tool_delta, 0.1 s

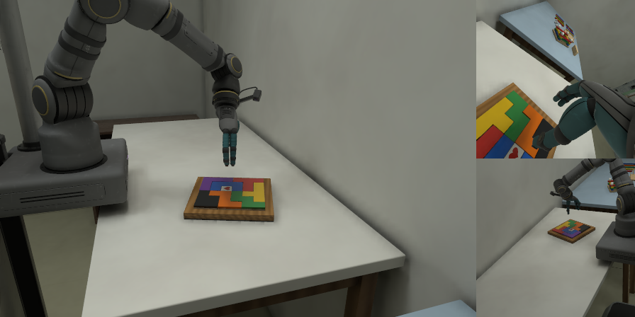R -14 274 753, 3 100 0, -4 0 -100, 65, tips 13 0 105, 18 78 106, 4 78 105. Base. Camera 1188, 0 35 94, 100 0 0

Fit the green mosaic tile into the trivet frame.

R472501491499497500515t500489499i500511499m500512500 B500500500
